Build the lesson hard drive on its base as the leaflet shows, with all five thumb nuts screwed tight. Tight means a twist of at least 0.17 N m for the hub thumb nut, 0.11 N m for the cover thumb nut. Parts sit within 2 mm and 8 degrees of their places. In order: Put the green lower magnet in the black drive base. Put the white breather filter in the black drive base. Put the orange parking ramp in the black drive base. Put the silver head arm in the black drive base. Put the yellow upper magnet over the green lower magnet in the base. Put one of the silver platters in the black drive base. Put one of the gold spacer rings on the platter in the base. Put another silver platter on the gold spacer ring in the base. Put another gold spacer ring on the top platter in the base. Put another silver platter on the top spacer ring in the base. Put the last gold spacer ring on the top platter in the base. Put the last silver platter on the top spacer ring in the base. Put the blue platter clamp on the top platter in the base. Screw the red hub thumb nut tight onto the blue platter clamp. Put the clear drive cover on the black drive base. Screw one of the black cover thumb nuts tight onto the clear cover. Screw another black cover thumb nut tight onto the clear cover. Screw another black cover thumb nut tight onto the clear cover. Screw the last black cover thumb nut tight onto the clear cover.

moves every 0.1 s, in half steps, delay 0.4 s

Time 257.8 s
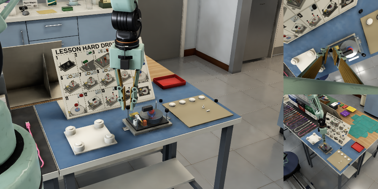C526 R486642525500600500600500492021e471447487

R500500500500416500500
R500500500500416500500
R500500500500416500500
R500500498500416500500
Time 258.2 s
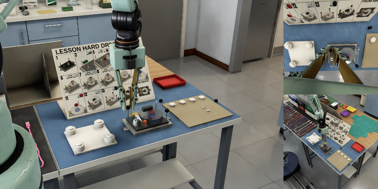C526 R485642525500600500589500545021e471447487

R500500500500416500500
R500500502500414500500
R500500500500414500500
R500500500500416500500
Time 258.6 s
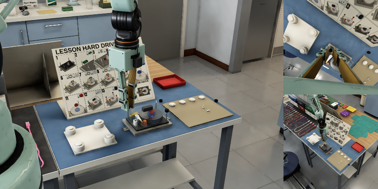C526 R486642525500600500547500588021e471447487

R500500500500416500500
R500500500500416500500
R500500500500416500500
R500500500500416500500
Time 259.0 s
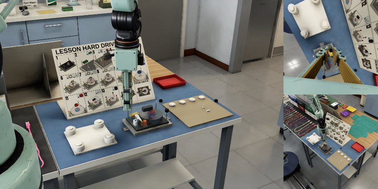C526 R485642525500600500494500600021e471447487

R500500500500416500500
R500500500500416500500
R500500500500416500500
R500500500500416500500
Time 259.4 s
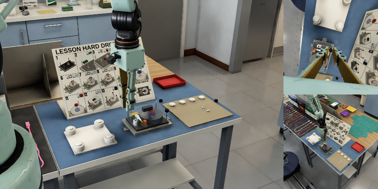C526 R485642525500600500432500574021e471447487

R500500500500416500500
R500500500500414500500
R500500500500414500500
R500500500500416500500
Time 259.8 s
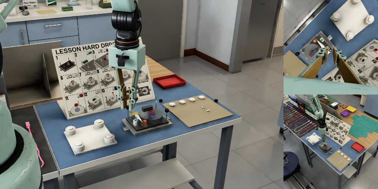C526 R485642525500600500402500521021e471447487

R500500500500416500500
R500500500500416500500
R500500500500416500500
R500500500500416500500
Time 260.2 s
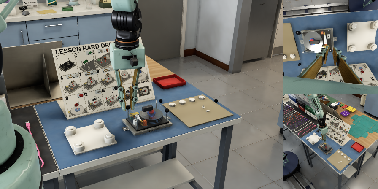C526 R485642525500600500408500460021e471447487

R500500500502416500500
R500500500502416500500
R500500498500416500500
R500500500500416500500
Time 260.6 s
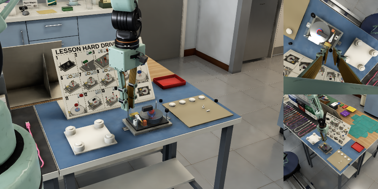C526 R485642525500600500448500415021e471447487

R500500500500416500500
R502500500500416500500
R500500500500416500500
R500500500500434500500
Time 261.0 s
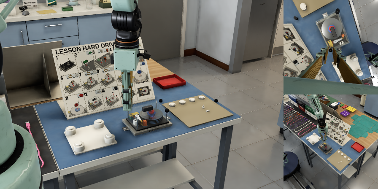C526 R485642525500600500499500400021e471447487

R500500500500466500500
hold
hold
R500500500500502500488
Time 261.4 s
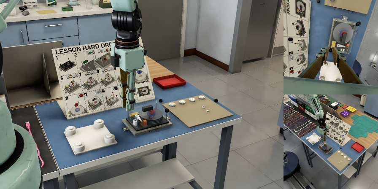C526 R485642525500600500556500417021e471447487

hold
hold
hold
hold
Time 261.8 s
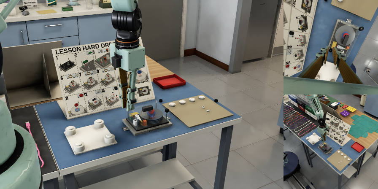C526 R486642525500600500563500422021e471447487

hold
R500500500500506500495
R500500500500534500500
R500500500500566500500
R500500498500582500500
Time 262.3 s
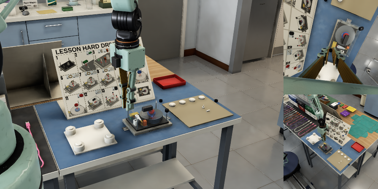C526 R485642525500600500563500422014e471447487

R500500500500584500500
R500500500500584500500
R500500500500584500500
R500500500500584500500
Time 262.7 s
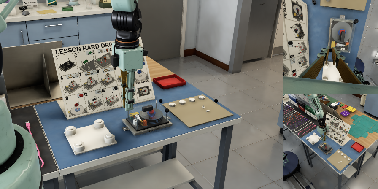C526 R485642525500600500528500404014e471447487

R500500500500584500500
R500500500500584500500
R500500500500584500500
R500500500500586500500
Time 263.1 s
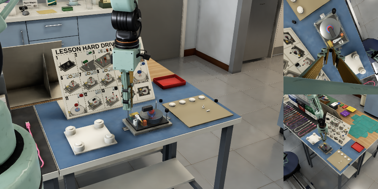C526 R485642525500600500475500403014e471447487

R500500500500584500500
R500500498500584500500
R500500498500584502500
R500500498500586500500
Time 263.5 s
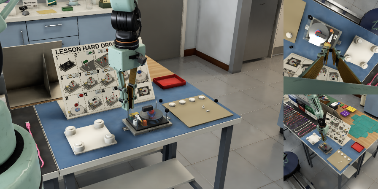C526 R485642525500600500419500442014e471447487

R500500500500584500500
R500500500500584500500
R500500500500584502500
R500500500500586502500
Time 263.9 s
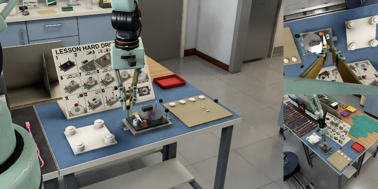C526 R486642525500600501400500499014e471447487

R500500500500586500500
R500500498500584500500
R500500500500584500500
R500500500500584502500
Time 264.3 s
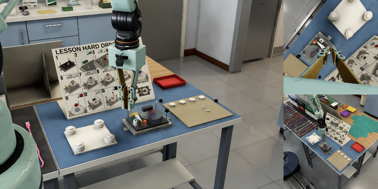C526 R486642525500600500418500557014e471447487

R500500500500586500500
R500500498500584500500
R500500500500584500500
R500500500500584502500
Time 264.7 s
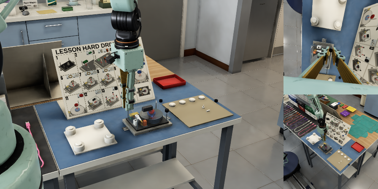C526 R486642525500600500466500594014e472447487

R500500500500586500500
R500500498500586498500
R500500500500584500500
R498500500500584504500
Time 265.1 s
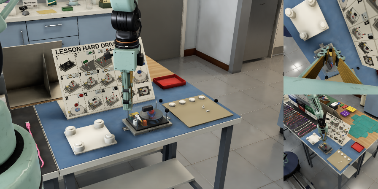C526 R486642525499600500526500596014e472447487

R500500500498586500500
R500500498500584496500
R500500500502584498500
R498500500502584504500
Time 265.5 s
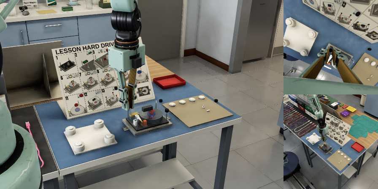C526 R486642525499600500577501563014e472447487

R500500500498572502500
R500500500498542500500
hold
hold
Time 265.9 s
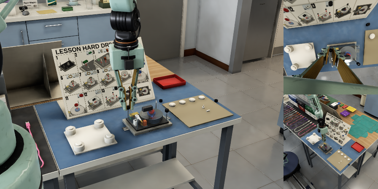C526 R486642525499600501600500507014e472447487

hold
R500500500496500498514
R500500500500500498507
hold
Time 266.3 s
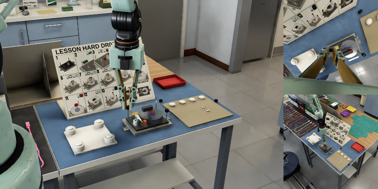C526 R485642525500600502599501489014e471447487

hold
R500500500502486502500
R500500500502454502500
R500500500500426500500
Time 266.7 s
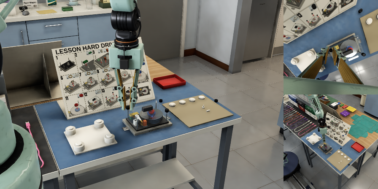C526 R486642525501600499599499489021e471447487

R500500500500414500500
R500500500500414500500
R500500500500414500500
R500500500500414500500
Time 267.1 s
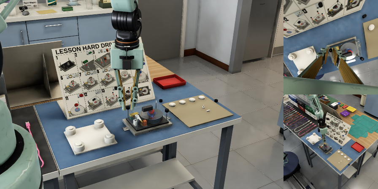C526 R486642525500600500600500510021e471447487

R500500500500412500500
R500500500500414500500
R500500500500414500500
R500500500500414500500
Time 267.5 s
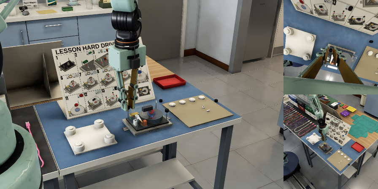C526 R485642525500600500569500572021e471447487

R500500500500414500500
R500500500500414500500
R500500500500414500500
R500500500500414500500
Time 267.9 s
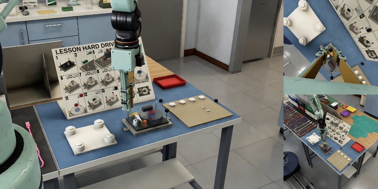C526 R486642525500600500513500599021e471447487

R500500500500414500500
R500500500500414500500
R500500500500414500500
R500500500500414500500
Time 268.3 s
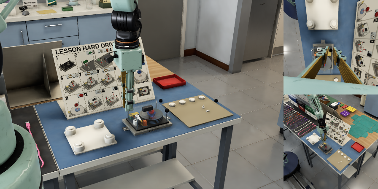C526 R485642525500600500453500588021e471447487

R500500500500414500500
R500500500500414500500
R500500500500414500500
R500500500500414500500
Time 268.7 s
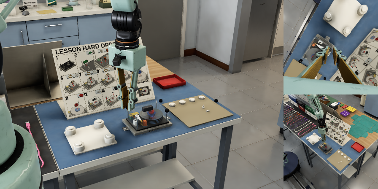C526 R485642525500600500410500544021e471447487

R500500500500414500500
R500500500500412500500
R500500500500414500500
R500500500500414500500
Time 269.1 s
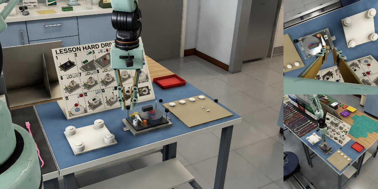C526 R485642525500600500402500483021e471447487

R500500500502414500500
R500500500502414500500
R500500500500414500500
R500500500500428498500
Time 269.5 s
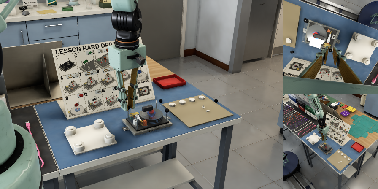C526 R485642525500600500425500433021e471447487

R500500500500460498500
R500500500500488500500
R500500500
hold
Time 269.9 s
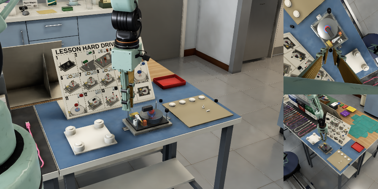C526 R485642525500600500483500401021e471447487

R500500500500500500500
R500500500500500500488
hold
hold
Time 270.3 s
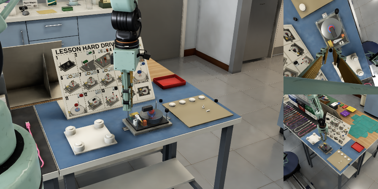C526 R485642525500600500489500401021e471447487

hold
hold
R500500500500500500495
R500500500500512500500
R500500500500544500500
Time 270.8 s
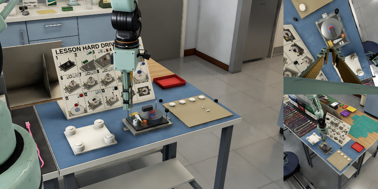C526 R485642525500600500489500401014e471447487

R500500500500574500500
R500500500500586500500
R500500500500586500500
R500500500500586500500
R500500498500586500500
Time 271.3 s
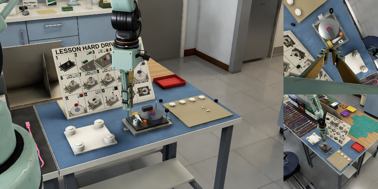C526 R485642525500600500461500408014e471447487

R500500498500586502500
R500500498500586502500
R500500500500588500500
R500500500498586498500
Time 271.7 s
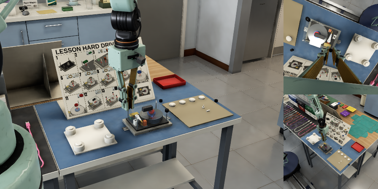C526 R485642526500600500414500448014e471447487

R500500500500586500500
R500500500500586502500
R500500498502586502500
R500500500500586500500
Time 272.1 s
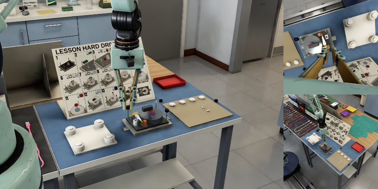C526 R485642526501600500400501508014e471447487

R500500498500586500500
R500500500498586500500
R500500500500586502500
R500500500500586500500
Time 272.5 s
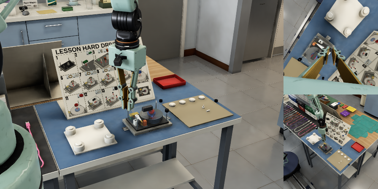C526 R485642525500600501424500565014e471447487

R500500498502588500500
R500500500500586500500
R500500500500586502500
R500500500498586502500
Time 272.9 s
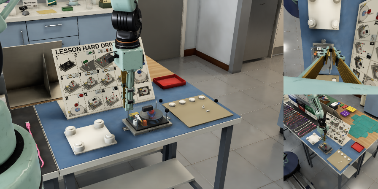C526 R486642525500600500477500597014e471447487

R500500500500586498500
R500500500500586498500
R498500500502588502500
R500500500500588504500
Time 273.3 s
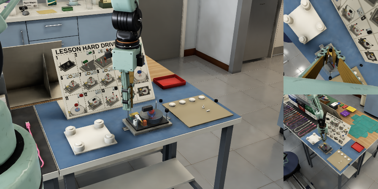C526 R486642525499600500531500595014e472447487

R500500500500586500500
R500500500498586498500
R500500500500586498500
R500500500502574502500
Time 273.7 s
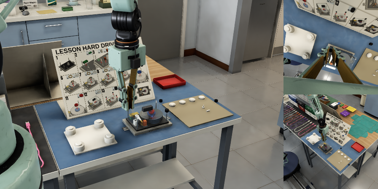C526 R486642525499600501586501552014e472447487

R500500500500542500500
hold
hold
R500500500502498500514
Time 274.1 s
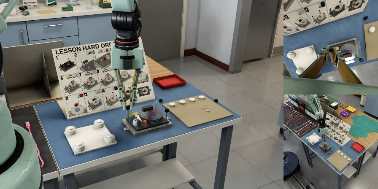C526 R486642525500600500600500494014e472447487

R500500500502500500507
R500500500500500500500
hold
R500500500500498500500
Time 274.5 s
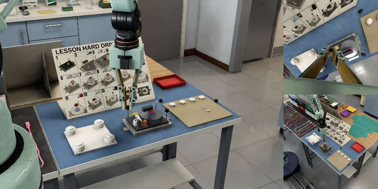C526 R485642525500600500599500489014e471447487

R500500500500472500500
R500500500500438500500
R500500500500418500500
R500500500500414500500
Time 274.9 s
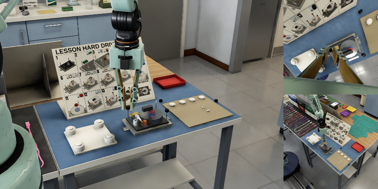C526 R486642525500600500599500489021e471447487

R500500500500412500500
R500500500500414500500
R500500500500414500500
R500500500500414500500
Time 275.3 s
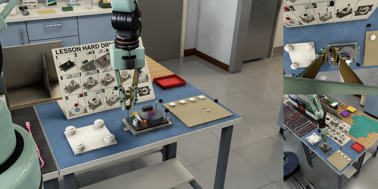C526 R486642525500600500594500533021e471447487

R500500500500414500500
R500500500500414500500
R500500500500414500500
R500500500500414500500
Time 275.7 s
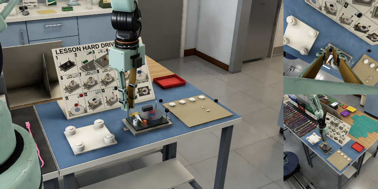C526 R485642525500600500550500586021e471447487

R500500500500414500500
R500500500500414500500
R500500500500414500500
R500500500500414500500
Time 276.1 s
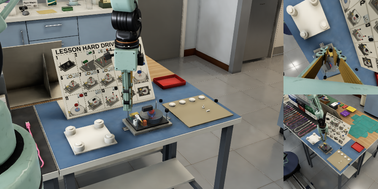C526 R485642525500600500498500600021e471447487

R500500500500414500500
R500500500500414500500
R500502500500414498500
R500500500500414498500
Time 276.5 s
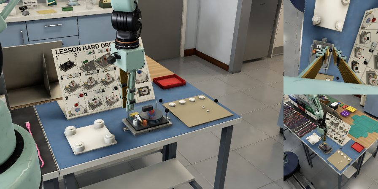C526 R485642525500600500434500575021e472447487

R500500500500414500500
R500500500500414500500
R500500500500414500500
R500500500500414500500
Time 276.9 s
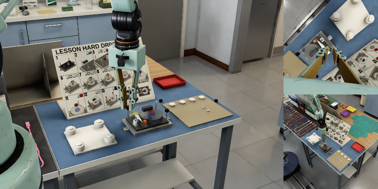C526 R485642525500600500402500521021e471447487

R500500498500414500500
R500500500500414500500
R500500500500414500500
R500500500500414500500
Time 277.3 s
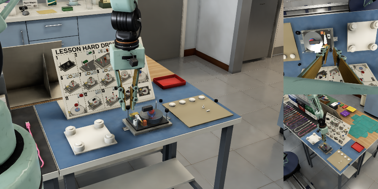C526 R485642526500600500406500467021e471447487

R500500500500414500500
R500500500500416500500
R500500500500442500500
R500500500500474500500
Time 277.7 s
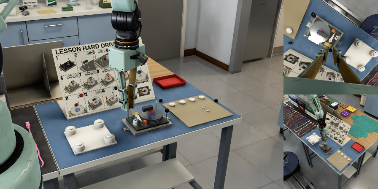C526 R485642525500600500443500418021e471447487

hold
hold
R500500500500502500488
hold
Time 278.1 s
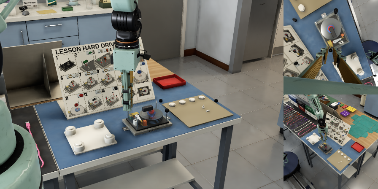C526 R485642525500600500490500401021e471447487

hold
hold
hold
hold
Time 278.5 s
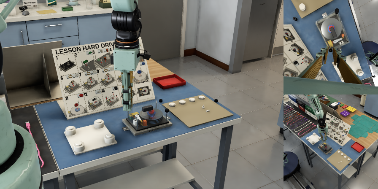C526 R485642525500600500489500401021e471447487

R500500500500502500495
R500500500500528500500
R500500500500560500500
R500500500500580500500
R500500498500584500500
R500500498500586500500
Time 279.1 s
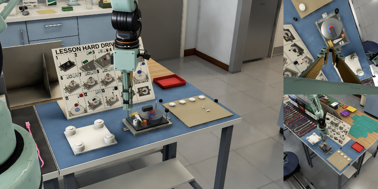C526 R485642525500600500487500401014e471447487

R500500498500586500500
R500500498500584500500
R500500498500584500500
R500500498500586502500
